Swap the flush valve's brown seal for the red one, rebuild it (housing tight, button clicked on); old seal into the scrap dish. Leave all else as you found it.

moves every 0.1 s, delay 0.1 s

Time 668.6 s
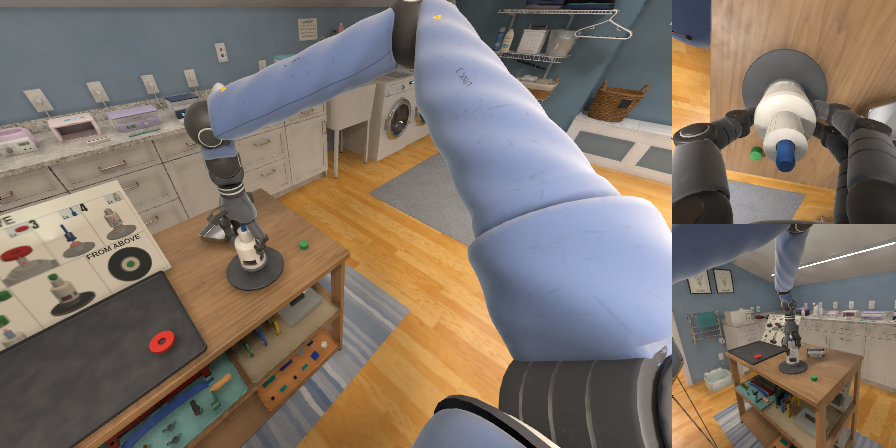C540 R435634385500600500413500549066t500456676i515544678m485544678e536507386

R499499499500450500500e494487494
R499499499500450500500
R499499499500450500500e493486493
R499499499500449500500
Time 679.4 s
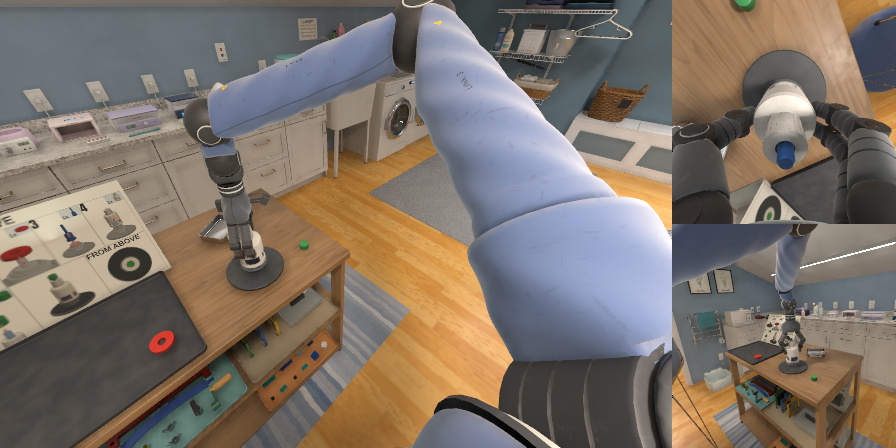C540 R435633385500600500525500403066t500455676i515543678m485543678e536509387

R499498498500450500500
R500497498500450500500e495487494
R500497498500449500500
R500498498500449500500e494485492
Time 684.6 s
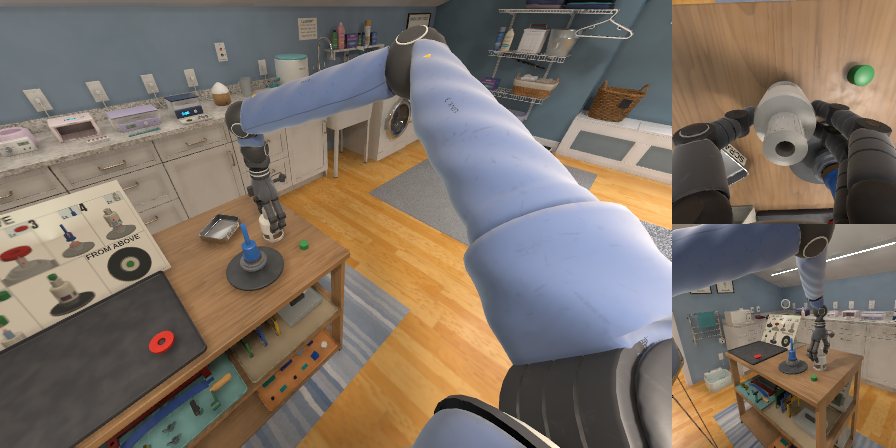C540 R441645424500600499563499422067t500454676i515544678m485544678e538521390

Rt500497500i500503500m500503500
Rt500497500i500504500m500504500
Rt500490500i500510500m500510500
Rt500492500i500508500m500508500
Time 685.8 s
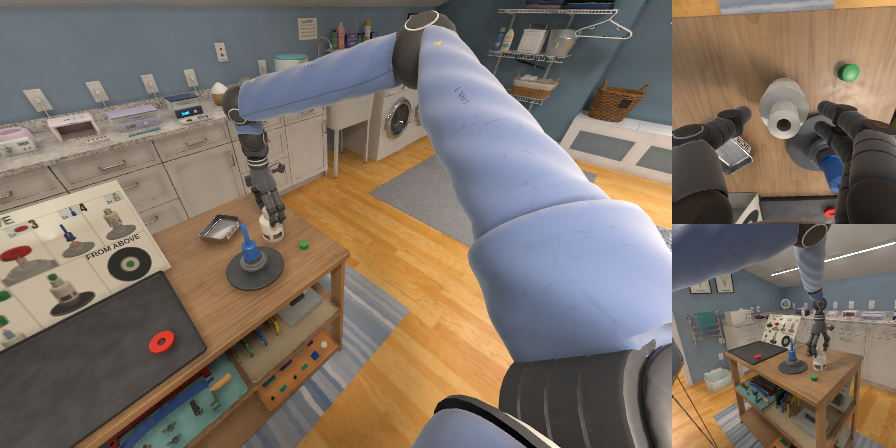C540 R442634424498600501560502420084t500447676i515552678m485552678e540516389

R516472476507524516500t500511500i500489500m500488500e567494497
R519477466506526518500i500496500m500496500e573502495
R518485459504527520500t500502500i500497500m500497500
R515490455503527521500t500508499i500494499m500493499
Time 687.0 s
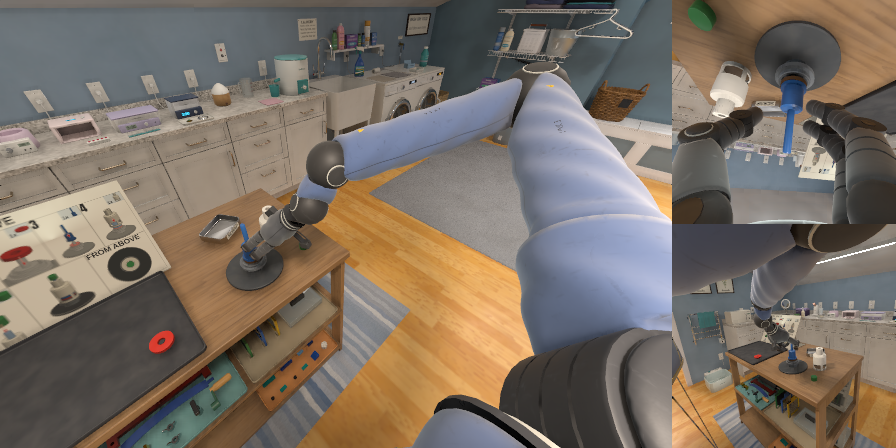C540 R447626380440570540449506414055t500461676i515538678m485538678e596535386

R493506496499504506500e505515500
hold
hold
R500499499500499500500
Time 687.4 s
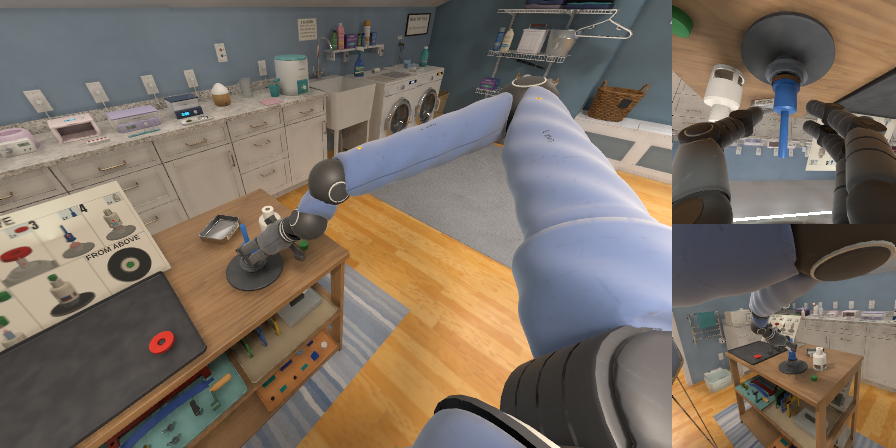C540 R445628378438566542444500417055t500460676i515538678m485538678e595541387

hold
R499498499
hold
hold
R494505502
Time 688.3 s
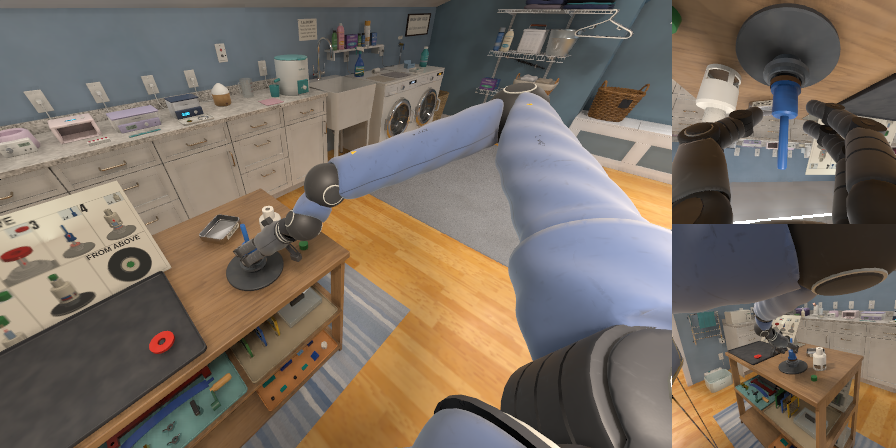C540 R440632382437566542445500417055t500460676i515538678m485538678e592545388

R489510506t500504500i500495500m500496500
R493505503t500512500i500488500m500488500
R496502500i500488500m500488500
R498500499t500507500i500494500m500493500
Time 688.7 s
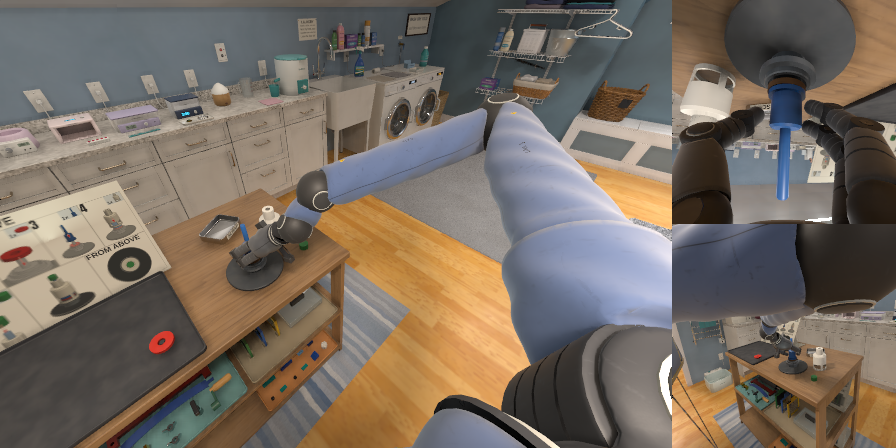C540 R435638385437566542445500417047t500465676i515534678m485534678e589549390

R499500499t500503498i500497498m500498498
R499500499t500514494i500488495m500491496e502499499
Rt500525489i500479492m500483493
R499499499t500526490i500478493m500482494
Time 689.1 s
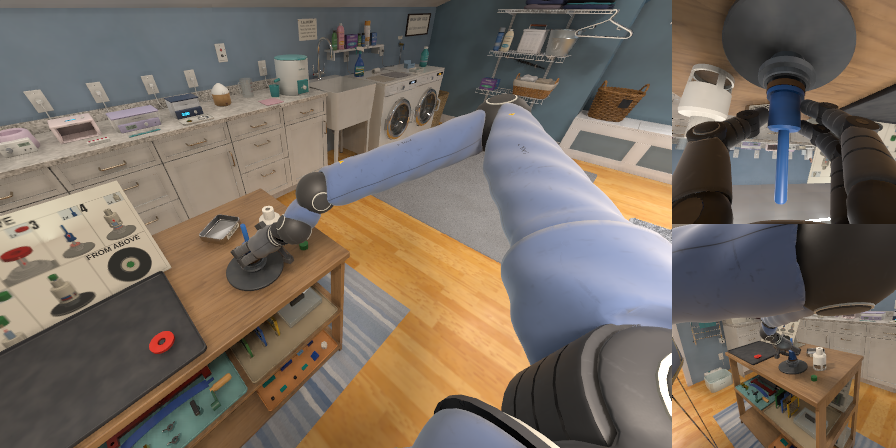C540 R435638385437566542445500417035t500471675i515530677m485527677e588549390

Rt500527490i500476493m500480494
hold
Rt500522492i500480494m500484495
R499495499t500518494i500483495m500487496
R499487499
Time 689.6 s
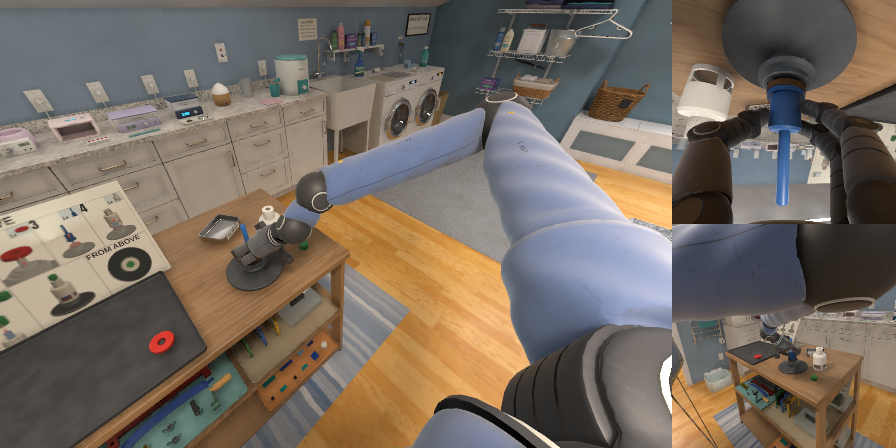C540 R435638385437566542445500417033t500472675i515529677m485526677e588548390

R499479499
R499476499t500520493i500482495m500486496
R492479494500499500500t500523492i500479494m500484495
R479487485500496499500t500518494i500483495m500488497e481491504
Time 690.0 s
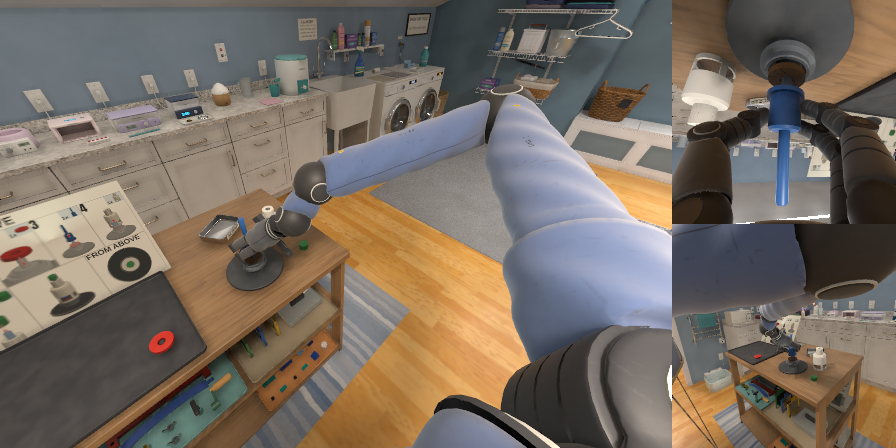C540 R435631385437565542445500417033t500472675i515529677m485526677e588544389

R466498478500494499500e466497508
R459510474500493499500e460507509
R458519472500493500500m500487496e458515509
R459522473500493501500t500520493i500481495m500486496e460520508
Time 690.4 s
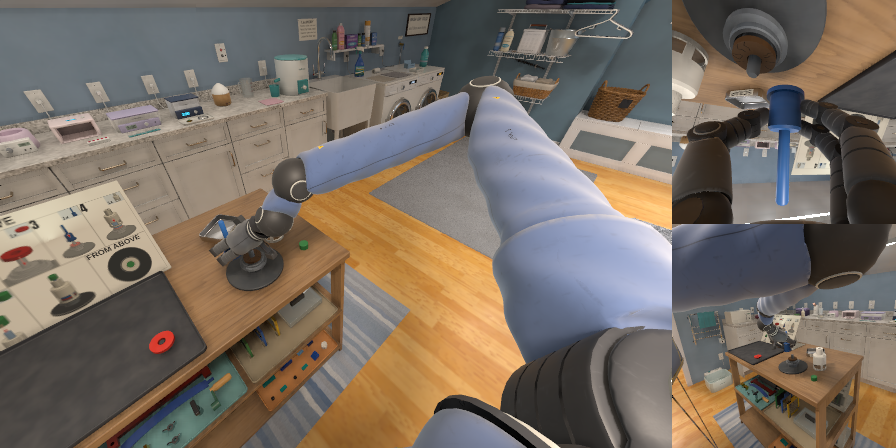C540 R422630377435566536452500413034t500472675i515529678m485526677e574542393

R461525473500493501500t500523492i500479494m500484495
R463529475500493501500t500526490i500477493m500481494
R471530480500494500500t500527489i500476492m500480493
R483526488499496500500e489525502
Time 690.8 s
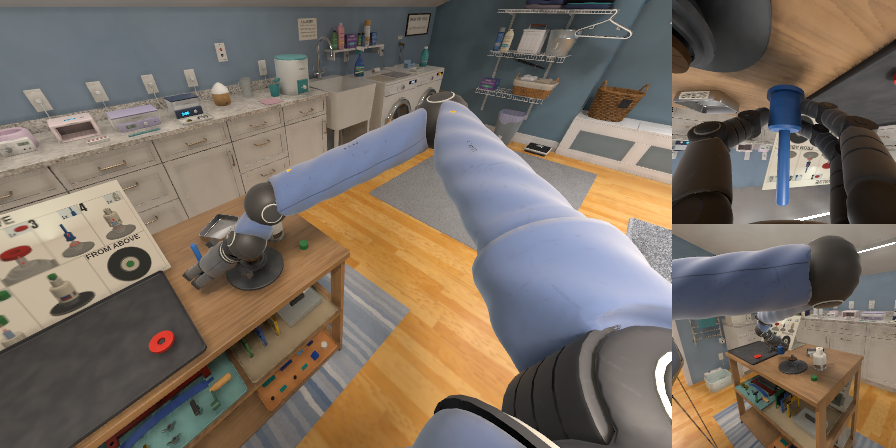C540 R405641366431566530461500408033t500472675i515529678m485526677e557551395

R493520493499497500500e499518500
R499516497e504515500
R500512499t500514495i500487496m500490497e504513499
R500507499t500499500i500499500m500499500e505509501
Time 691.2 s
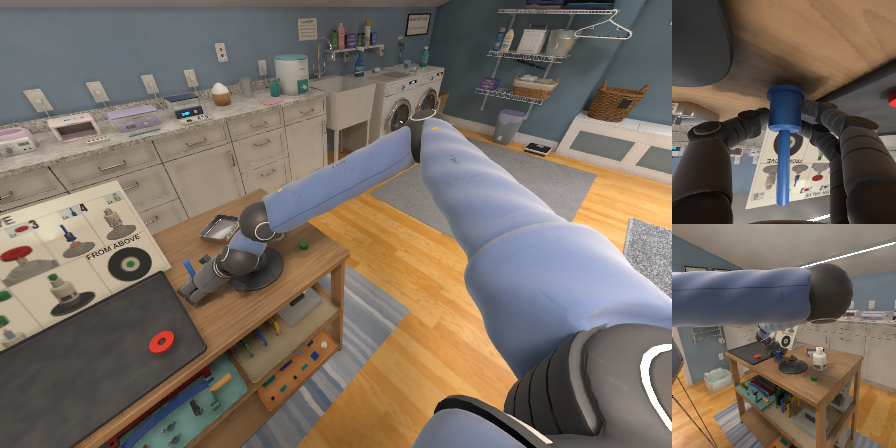C540 R401651363430567526465500406033t500472675i515529678m485526677e552559395

Rt500499500i500501500m500501500e504504500
Rt500498500i500503500m500503500
Rt500498500i500504500m500504500
Rt500492500i500508500m500510500
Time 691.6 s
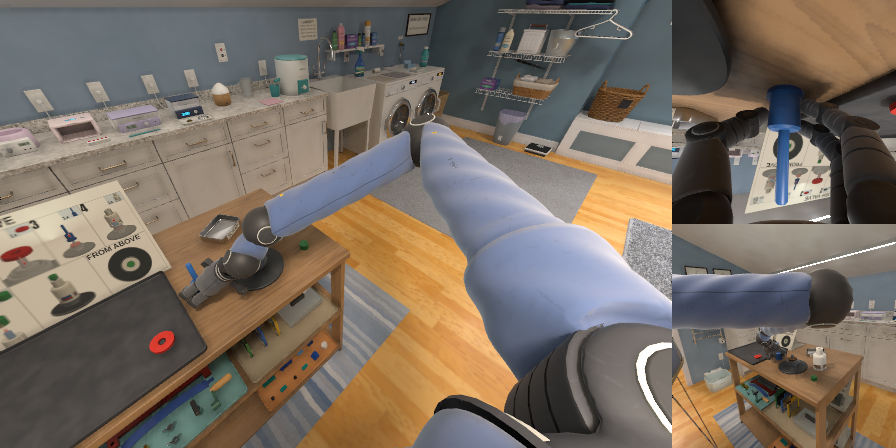C540 R401654363430567526465499406038t500469676i515531678m485528677e553561395

Rt500491500
R499499499t500494501
Rt500497501
R499499500m500502501
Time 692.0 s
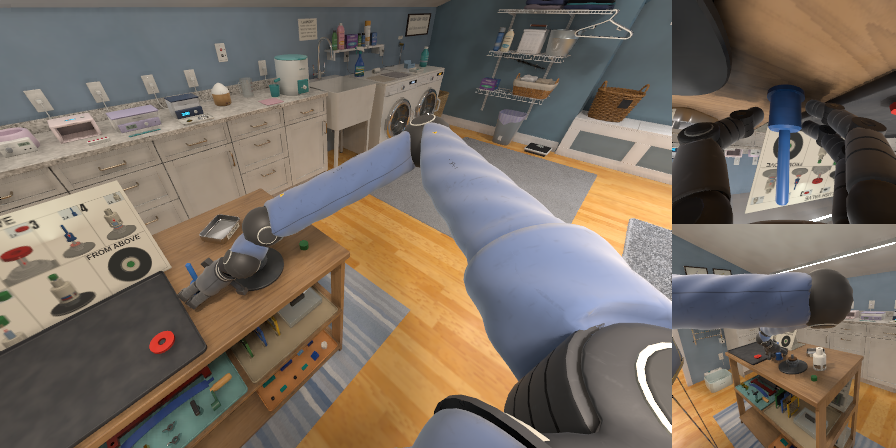C540 R401654363430567526465499406054t500461676i515538678m485537677e553561395

hold
hold
hold
R505494497
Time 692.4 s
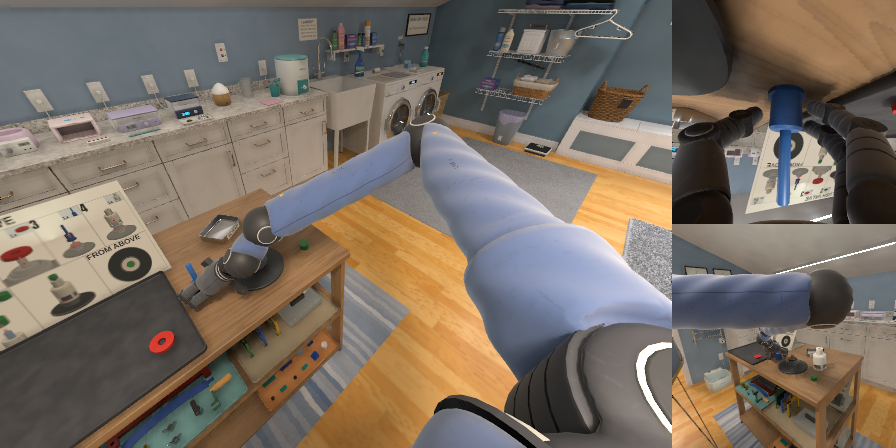C540 R401654364430567526465499406056t500460677i515539678m485539678e553561395

R512488494
R516483493
R517482492500500500500t500496500i500504500m500504500e516487499
R518481492500502501500t500494500i500505500m500505500e516486499
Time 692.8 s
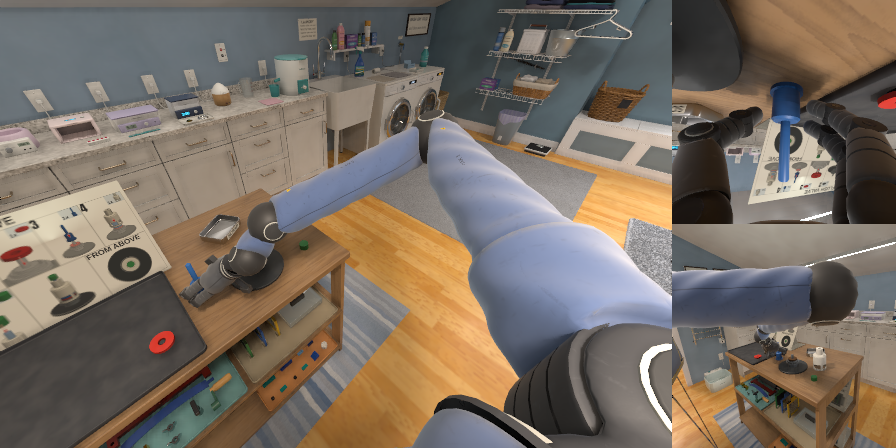C540 R406649362430566526465499406057t500460677i515539678m485539678e557559395

R521480493500504501500t500495500i500505500
R528477497498506501500
R536476502496509501500
R541478510496511501500e538481494
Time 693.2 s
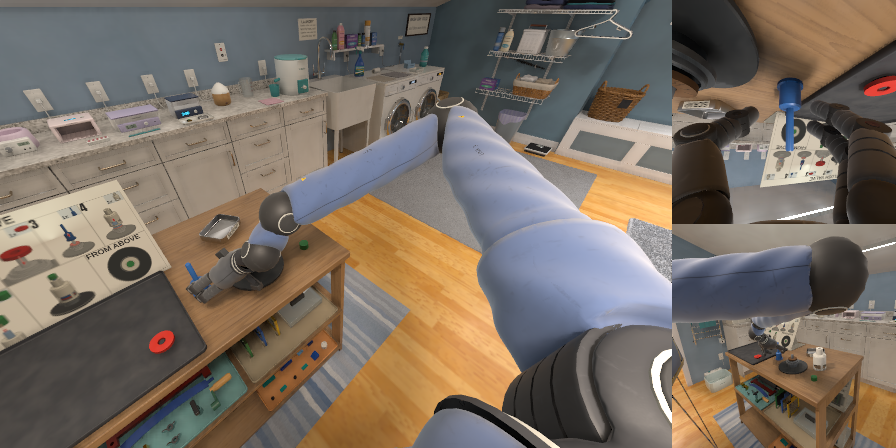C540 R417640360431566530458497409066t500455677i515544678m485543678e565552395

R542483517496511501500e543482492
R540489525495511501500
R538495530495511501500
R531498531496510501500
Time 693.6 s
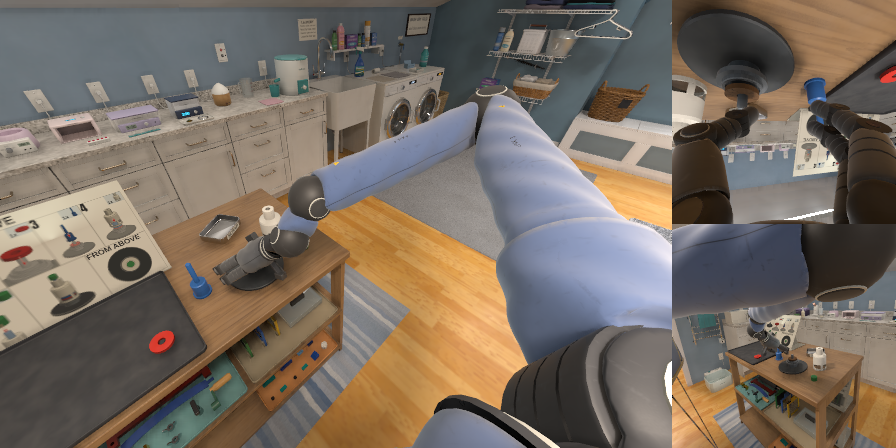C540 R434634369434566536444489418067t500455677i515544678m485544678e582546391

R523503528497509501500e533506490
R510507521498507501500e517507495
R500508514499504501500e507507498
R497504506e503505500
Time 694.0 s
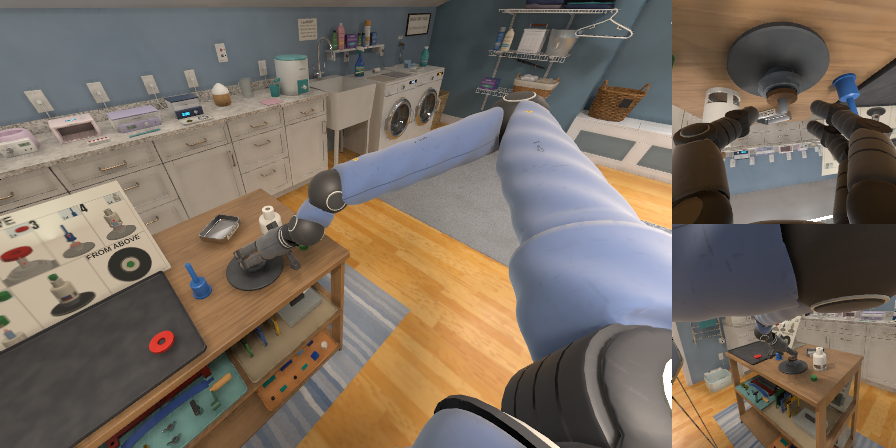C540 R442636380437567540436485425067t500455677i515544678m485544678e595548387

R499500500501501500500
hold
hold
R499499499500500500500
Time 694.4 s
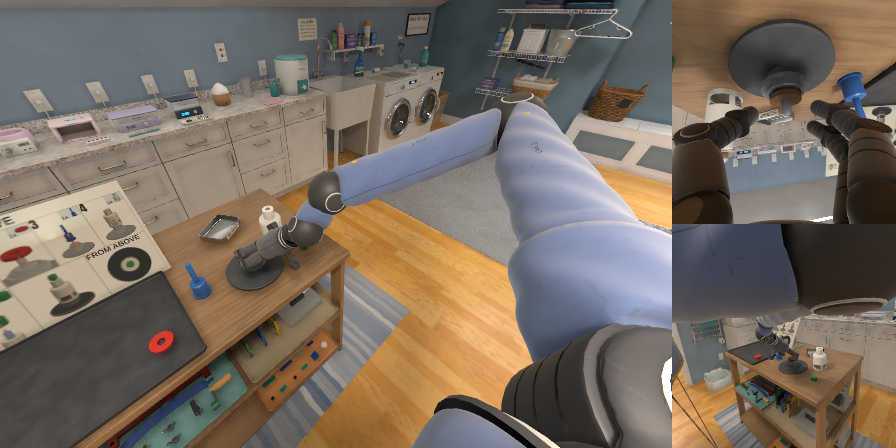C540 R442637381438566541435485426067t500455677i515544678m485544678e595548388

hold
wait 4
R500498498
hold
hold
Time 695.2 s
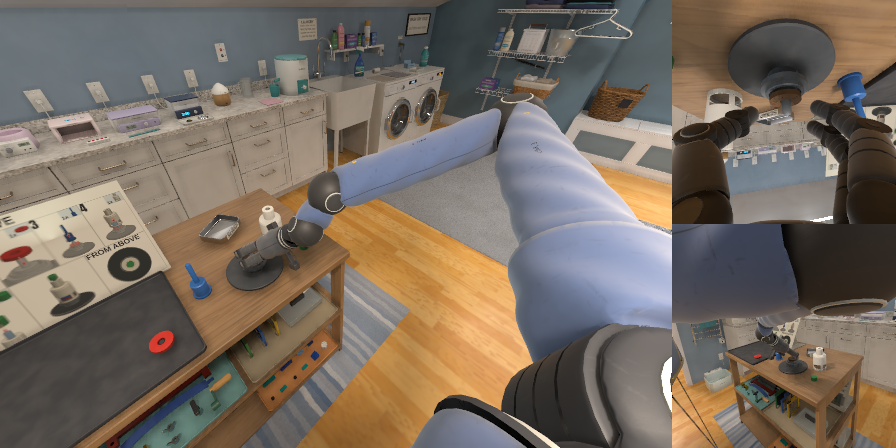C540 R442637381437566541435485426067t500455677i515544678m485544678e595548388

hold
R496503502
R491508505
R488512507
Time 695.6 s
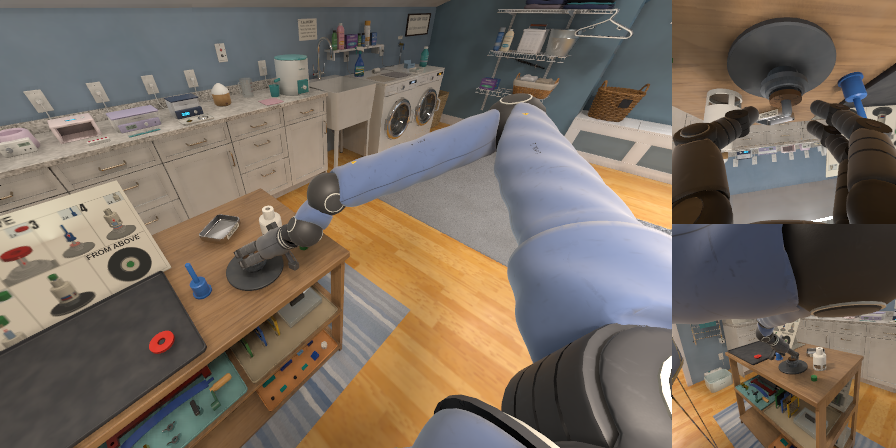C540 R441638382438566541435485426067t500455677i515544678m485544678e594549388

R486513507
R488511506
R492508504t500504500i500496500m500496500
R495504502t500512500i500488500m500488500
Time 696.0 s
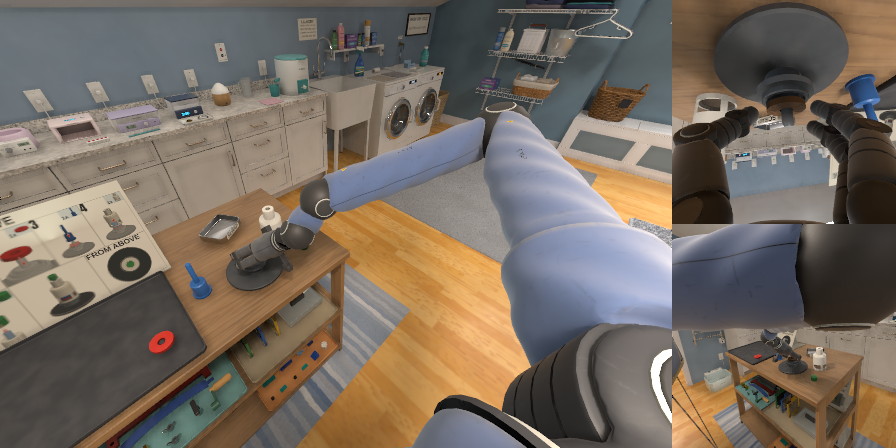C540 R436644385438567541435485426067t500455677i515544678m485544678e590553389

R497501500t500512500i500488500m500488500
R498500499t500507500i500493500m500494500
R498500500t500504499i500496499m500497499
Rt500513496i500488497m500491497
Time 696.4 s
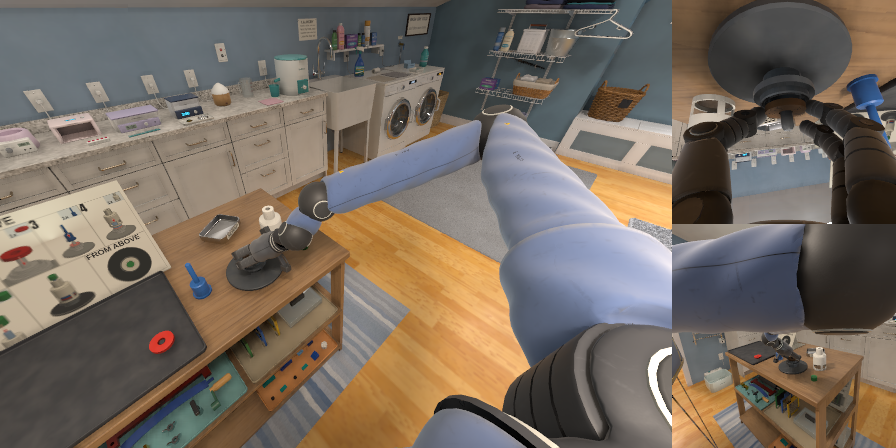C540 R435645386437566541435484426047t500465677i515536678m485533678e589555390

Rt500524491i500480494m500482494
Rt500525490i500477493m500482494
Rt500527490i500471492m500483495
R499498498i500469492m500490498
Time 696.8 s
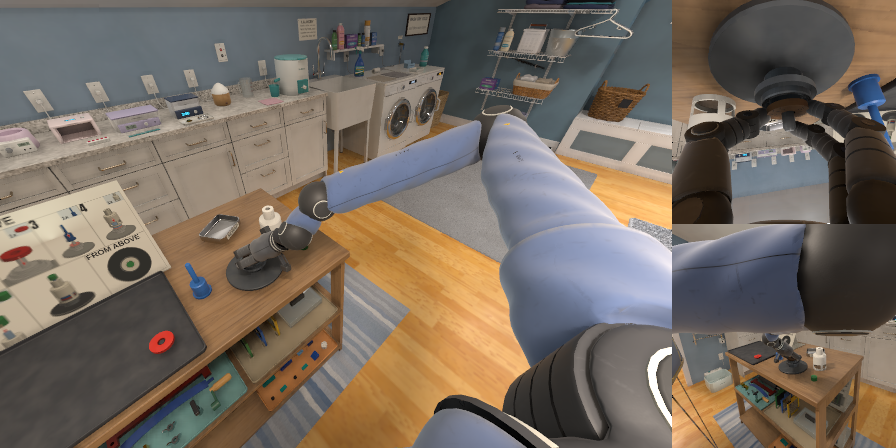C540 R435645386437566541435484426034t500471674i515537678m485516673e589555390

R499491497t500526491i500468491m500494499
R499483497t500524492m500496499e501488500
R499476497t500522493i500473493m500498499e501483500
R498474498t500517495i500476495m500503501e501482499
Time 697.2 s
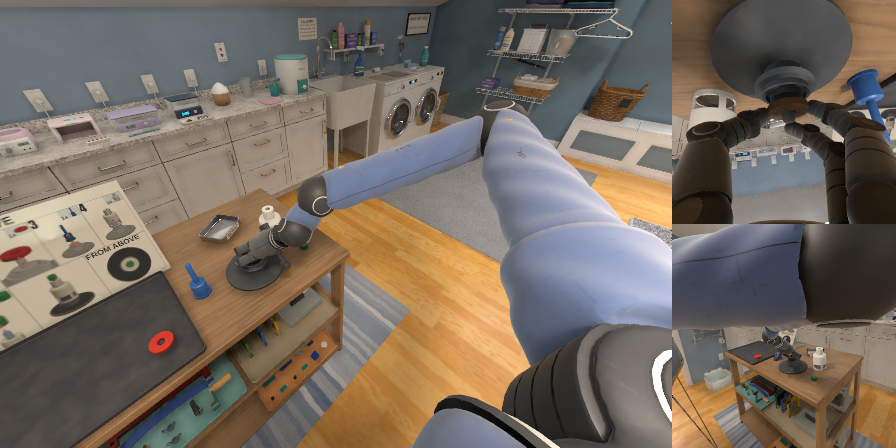C540 R435641386437566541435485426031t500471675i515538678m485511672e589552389

R494475503499500498500t500514496i500478495m500506502
R488477510498499496500t500511497i500479495m500507502
R477484521497499494500t500508498i500481496m500507502
R467492531496498492500t500505499i500484497m500507502e464480506
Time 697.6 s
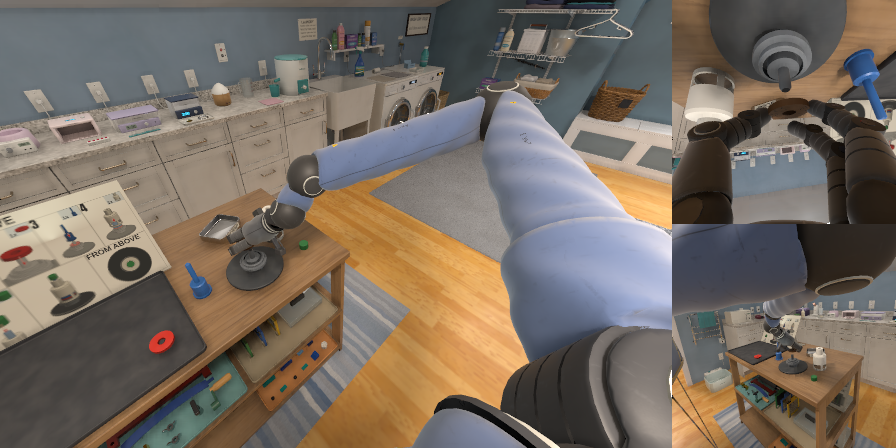C540 R432632389439569539435485425034t500472676i515539679m485517674e585543390

R462498537495498491500t500504499i500483496m500506502e455484507
R462501538495498490500t500507498i500482496m500502501e453488506
R462504537495497490500t500510497i500482496m500499500e451493505
R462506537495497491500t500515495i500480495m500495498e449495503
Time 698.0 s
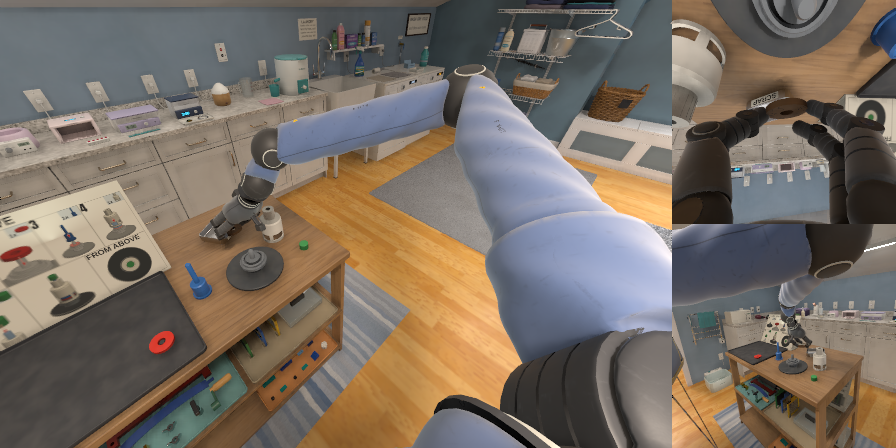C540 R416632405448579532436488424038t500469676i515536678m485523676e567536393

R462507537495498491500
R463508536495498491500t500516495i500479495m500496499
R466508532496498492500
R470509528497498493500e450502496
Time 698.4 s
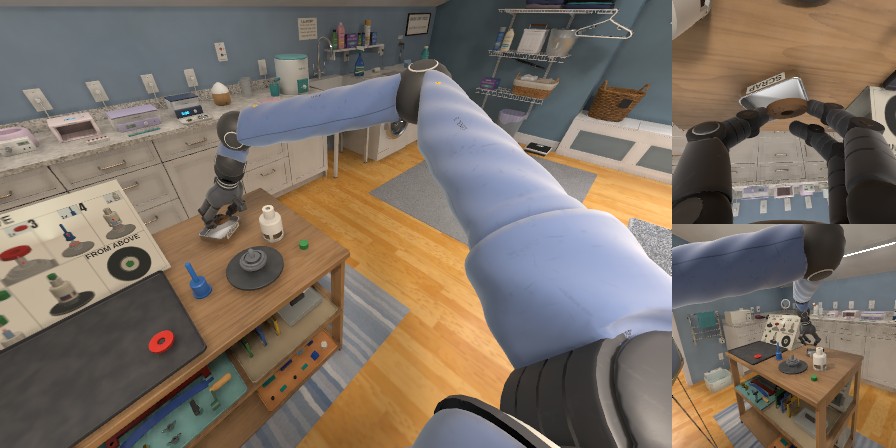C540 R401636421458588522438490422035t500470676i515537678m485518674e545534393

R478507521498499495500
R485504513499499497500t500513497i500481496m500501501
R494502506t500512497i500482496m500502501
Rt500506499i500486497m500505502
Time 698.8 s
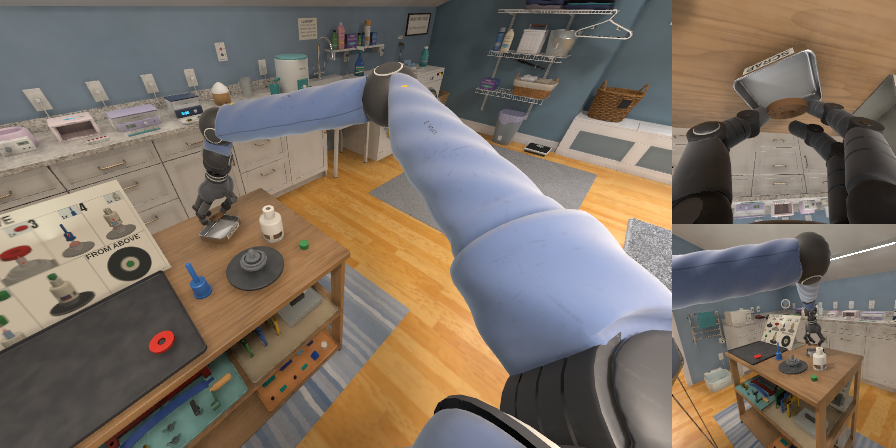C540 R393640429463591518439491421035t500470676i515537679m485518675e528535392

R500499499t500502500i500489498m500508502
hold
Rt500503499i500488498m500505501
Ri500489498
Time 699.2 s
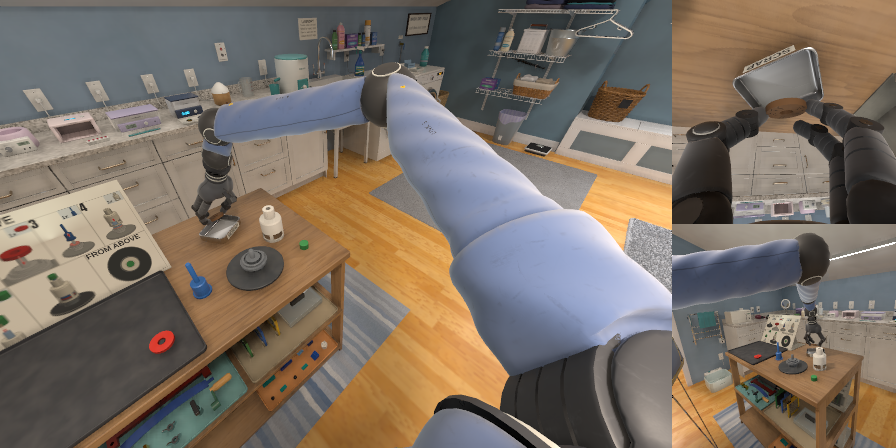C540 R392640430463591518439491421041t500468677i515536679m485525677e527536392

Rt500506498m500501500
Rt500509498i500489498m500498500
Rt500512497i500487497m500496499
Rt500515496i500484496m500494498
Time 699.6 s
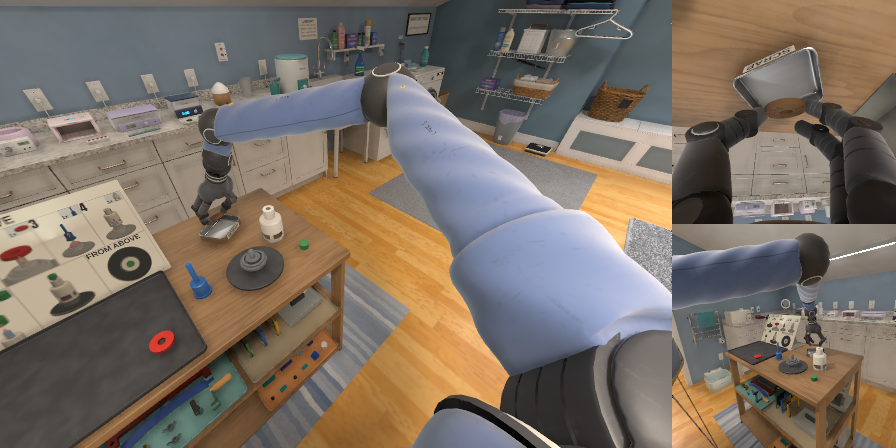C540 R392640430463591518439491421041t500467677i515535679m485525677e527536392

R500499499t500512497i500485497m500496499
Rt500507498i500488497m500502500
Rt500505499i500489498
R500498499m500504501
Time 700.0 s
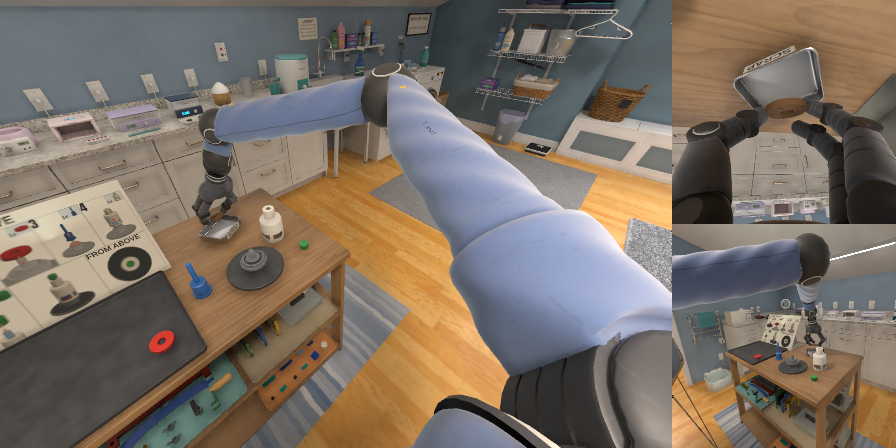C540 R392640430463591518439491421039t500468677i515536679m485522676e527536392

Rt500505499
Rt500506498
R500504500i500488497
R500513502500500499500t500507498
R500521503t500509498i500487497m500498500
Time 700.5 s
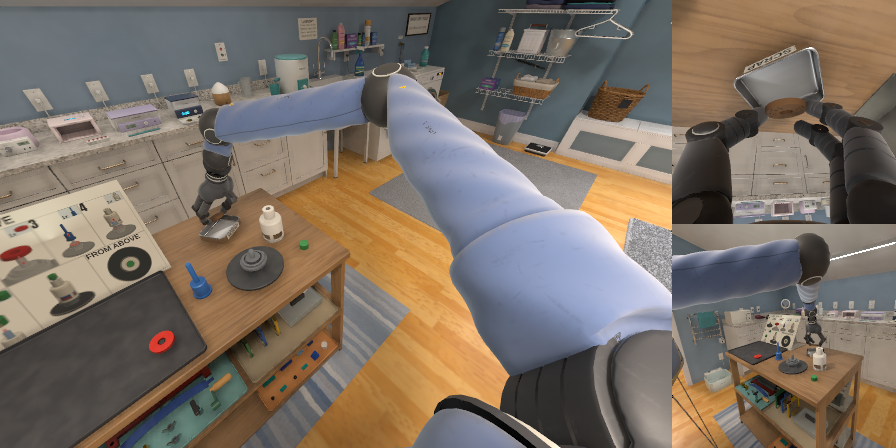C540 R393641430463591518439491421041t500467677i515536679m485525677e527536392

R500523502t500513497i500485497m500495499
R500520500t500515496i500483496m500494498
R500515499t500516495i500481495m500494498
R500510498t500508498i500490498m500499500
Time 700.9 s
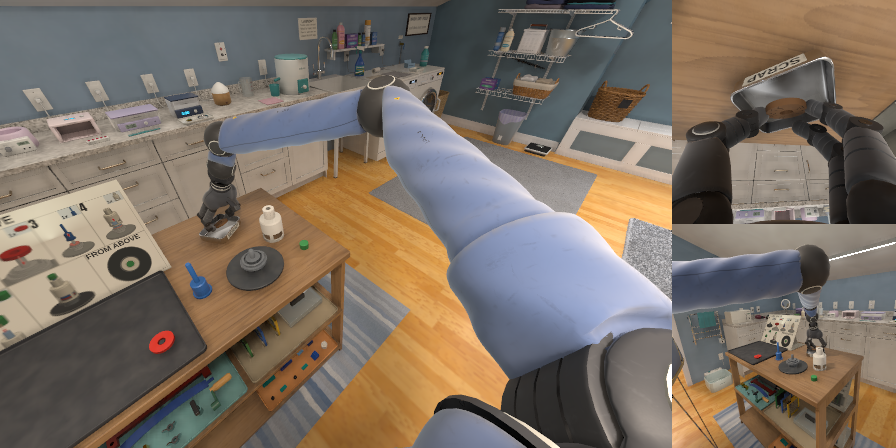C540 R393650431464592518439492421038t500469677i515536679m485521676e526542392

R500504498t500499500i500499500m500504501
Rt500497501i500501500m500506502
R499499499t500496500i500502500m500506501
Rt500496500i500503500m500506501
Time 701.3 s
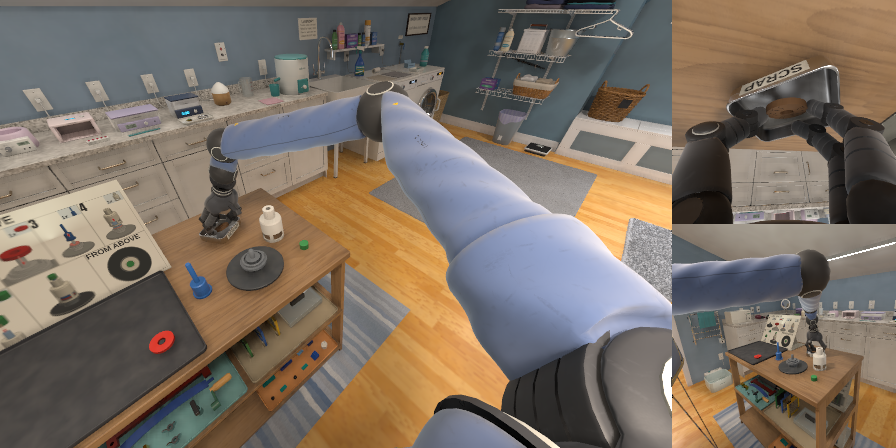C540 R393654431464592518439492421041t500467677i515538679m485522676e526544393

Rt500492500i500507500m500513501
Ri500505499m500514501
Rt500495500i500501499m500512501
hold
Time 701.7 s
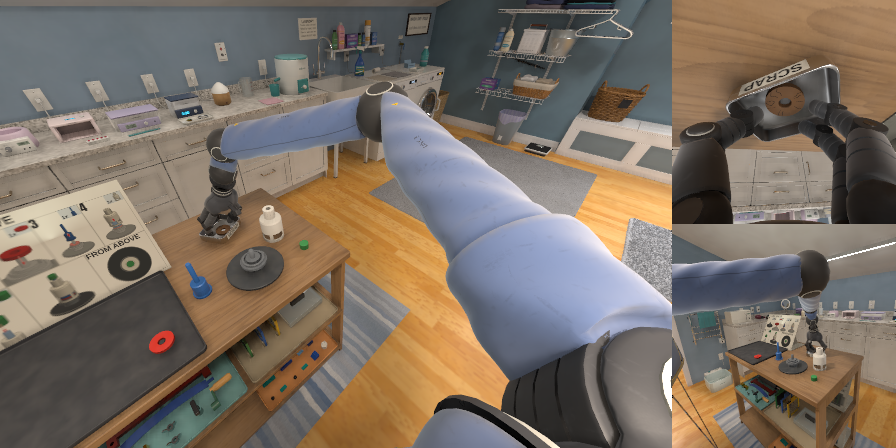C540 R393654431464592518439492421056t500460677i515543679m485534678e526544393

R500498499
R500492499i500499500e498495499
R500483499t500498500i500501500m500503500
R500475496t500497500i500502500m500504500
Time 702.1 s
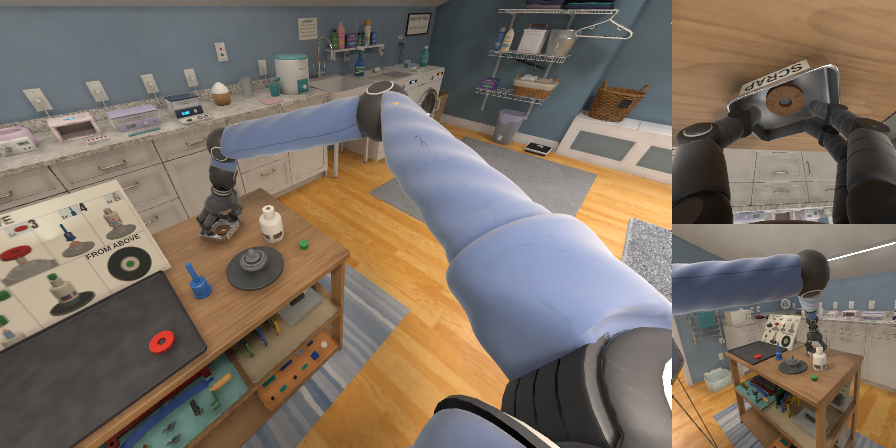C540 R393653431464592518439492421061t500458677i515542678m485540678e526543392

R502473493500499501500
R506469484500498503500
R511466473500497504500
R513466464501496504500e530486502
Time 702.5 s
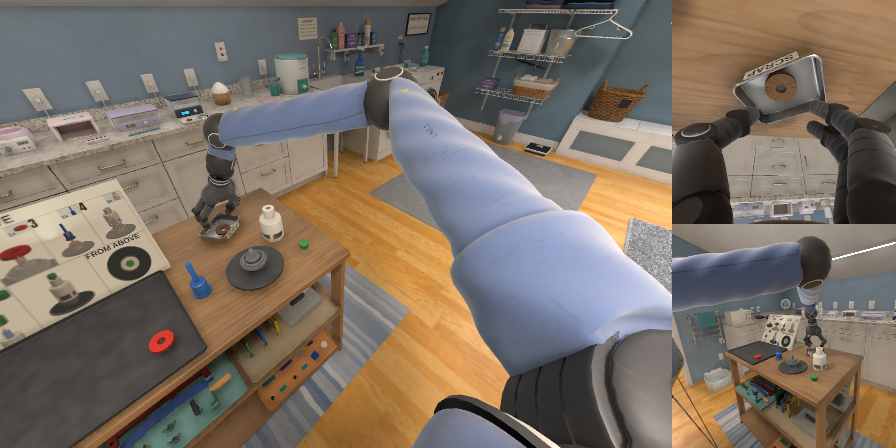C540 R394641428462591518440491420066t500455677i515543678m485543678e531537392

R512468459501496504500e530486501
R512473456500496504500e529488500
R512478453500496504500e528494500
R511480452500496505500e527497500
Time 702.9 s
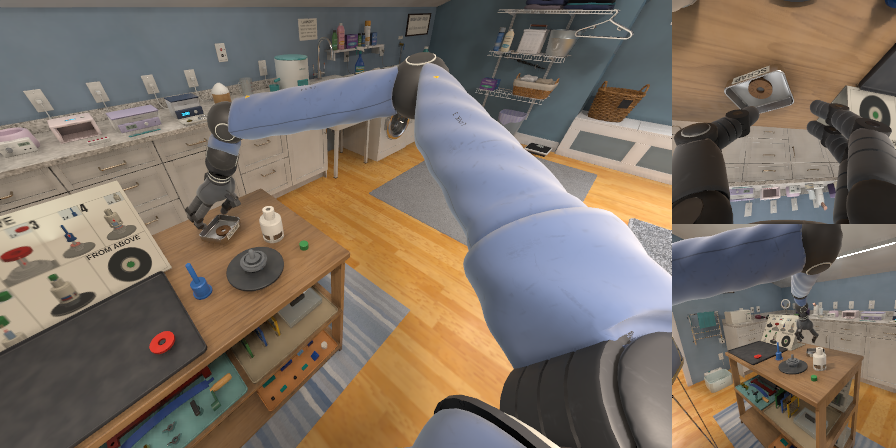C540 R399629412455588517445489417066t500455677i515543678m485544678e544531393

R511483451500496505500e525499500
R510488449501495505500e521501500
R508491447501495505500e516503500
R507495447501496504500e511503500
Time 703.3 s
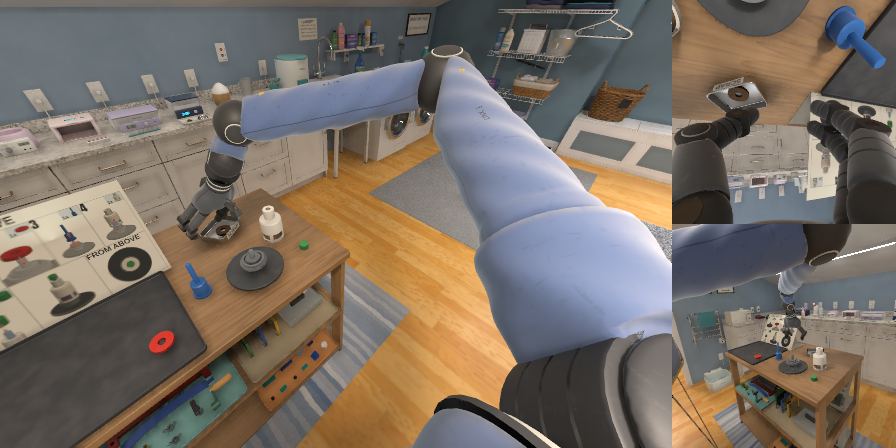C540 R404622391448584516451486414066t500455677i515544678m485544678e554529393

R506499447501496504500e508506501
R504504447501496505500e505510502
R504508447501496505500e500512502
R502512448501496505500e497516503
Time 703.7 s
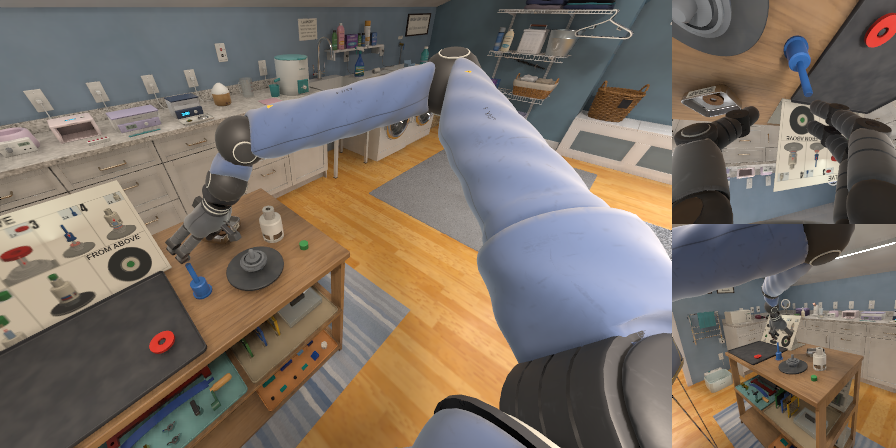C540 R407621369441579515457485411066t500455677i515544678m485544678e556530393

R501514449501495505500e493520503
R499518450501496505500e490525504
R498522451501496505500e486529504
R496525453502496505500e482534504
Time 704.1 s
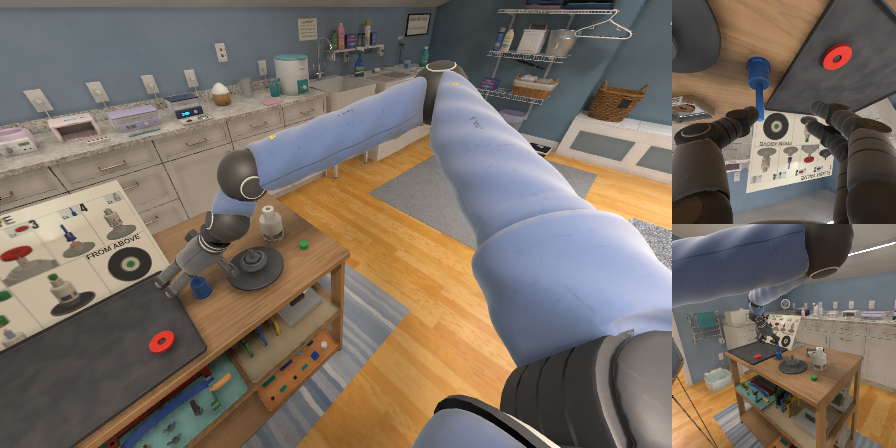C540 R407628348435575513463484408066t500455677i515544678m485544678e551536394

R495528456502496505500e481538504
R493529461502497505500
R492528468501497504500
R491521477501497503500
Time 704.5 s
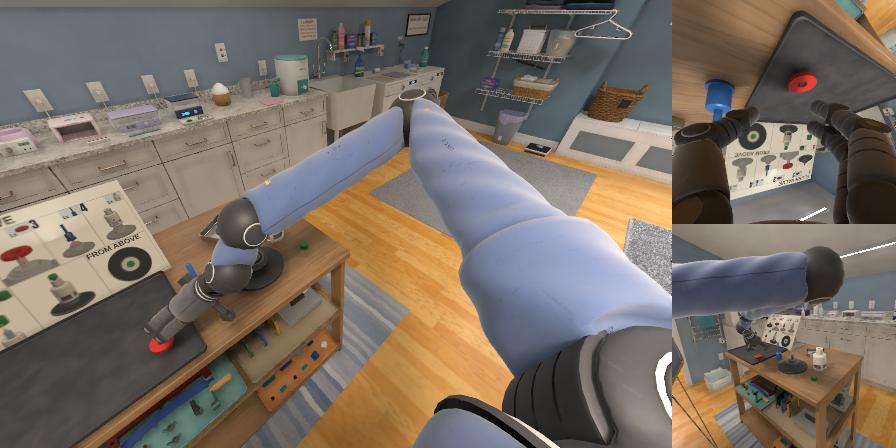C540 R405639330429570512469484406066t500455677i515544678m485544678e542550395

R492516486501498502500
R495509493
R498503497500500501500
hold
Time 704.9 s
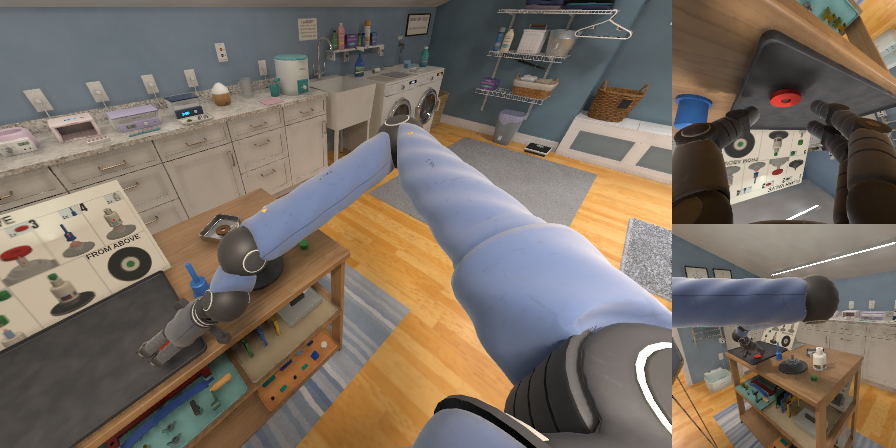C540 R402647323427567511472485405066t500455677i515544678m485544678e538562395

hold
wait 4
R499499499
hold
hold
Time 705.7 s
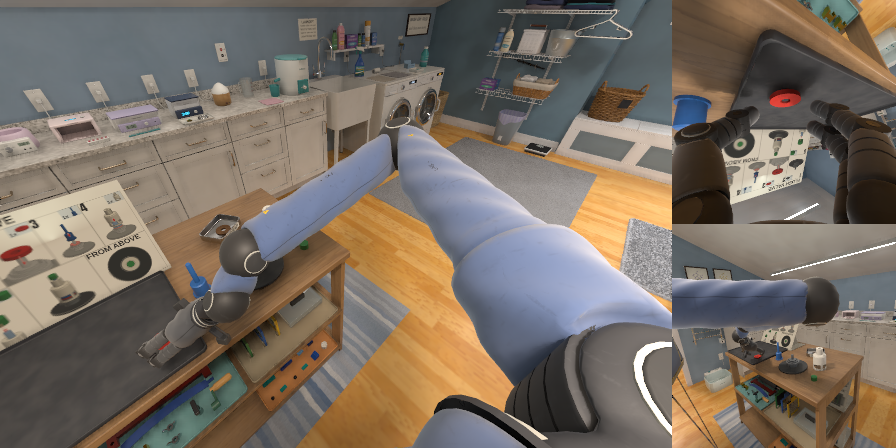C540 R401647323426567511472484405066t500455677i515544678m485544678e538563395

R494504500
R488509501
R484513502501499500500e494513498
R482514502e493515498
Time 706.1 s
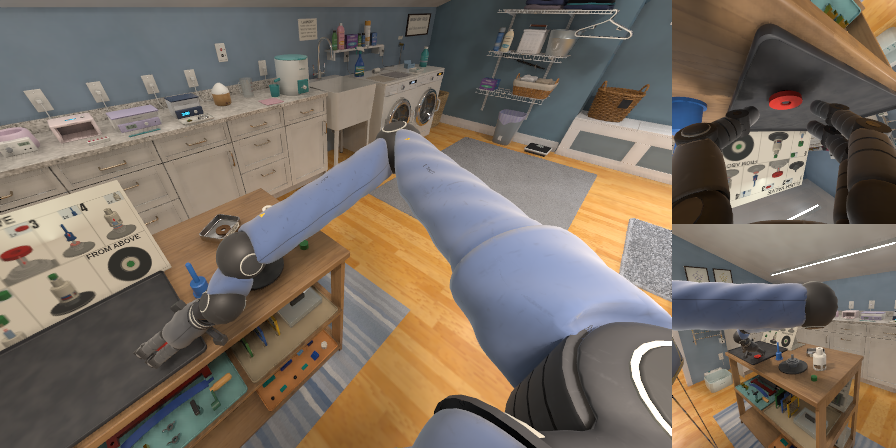C540 R398650324427567511472484405066t500455677i515544678m485544678e537565395

R485513501e495515498
R489509500t500504500i500496500m500496500e497512499
R493504500t500512500i500488500m500488500e500507500
R496502499t500512500i500488500m500488500e501505500
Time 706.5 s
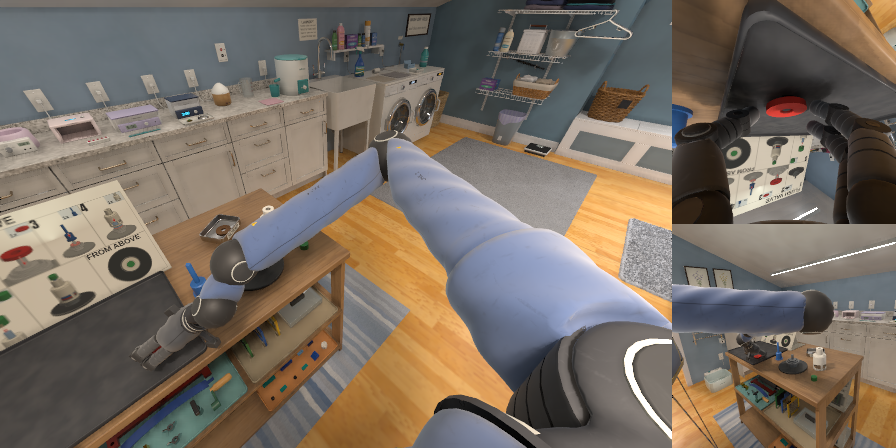C540 R393655325426567511473485405063t500457677i515542678m485542678e533570394

R498502499t500507500i500494500m500494500e503505500
R498501499t500506498i500495499m500496499e503504500
Rt500517494i500486496m500489496e503503500
Rt500528490i500477493m500481494
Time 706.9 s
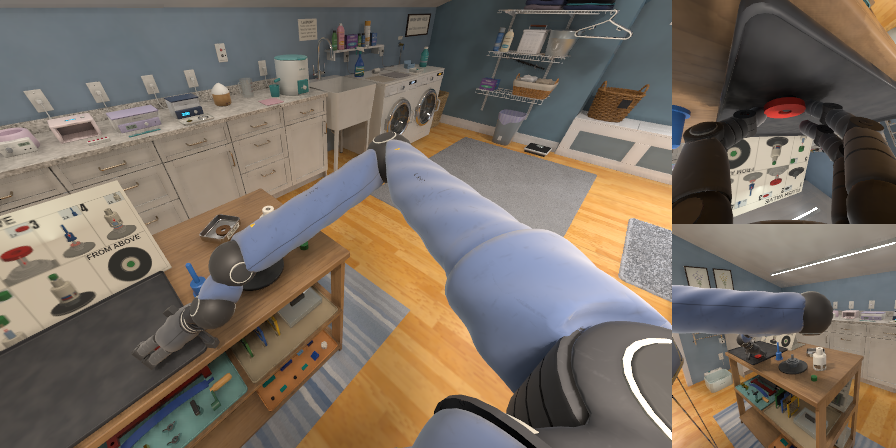C540 R392655325426567511473485405046t500466676i515535678m485532678e532571394

Rt500527490i500475493m500482495
Rt500527490i500470491m500486496
R500499498t500524491i500466490m500492498
R500492498t500522493i500470492m500497500
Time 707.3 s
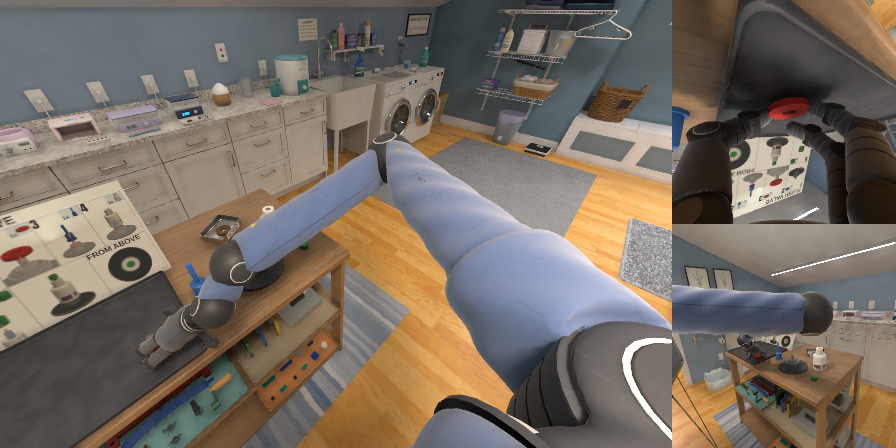C540 R392656325426567511473485405031t500472674i515539678m485512672e532571394

R500484500500501500500t500519494i500472493m500502501e501486503
R505476507500503500500t500516496i500474494m500505503e504475502
R511471515500505499500t500510498i500477495m500508503
R519471526500507499500t500504499i500482496m500510503
